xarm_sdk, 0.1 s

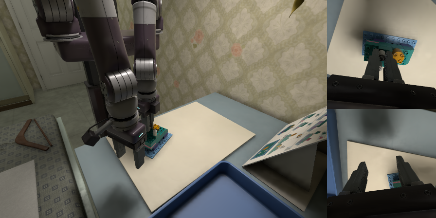R 488 -159 910, 0 0 -100, -93 -37 0, 60. L 372 -28 890, 0 0 -100, -37 93 0, 14. Base. Camera 794 -272 1269, -68 51 -53, 59 80 1
right.set_servo_cartesian([487.9, -159.0, 909.7, -179.8, 0.2, -68.2])
right.set_gripper_position(547)
left.set_servo_cartesian([372.5, -28.1, 889.8, -180.0, -0.1, -158.4])
left.set_gripper_position(130)
base.move(0.0, 0.0, 0.0)

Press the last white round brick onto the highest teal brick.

right.set_servo_cartesian([487.7, -158.9, 909.8, -179.8, 0.2, -68.2])
left.set_servo_cartesian([373.8, -27.7, 884.0, -180.1, -0.2, -158.4])
left.set_gripper_position(4)
base.move(0.1, -0.1, 0.0)
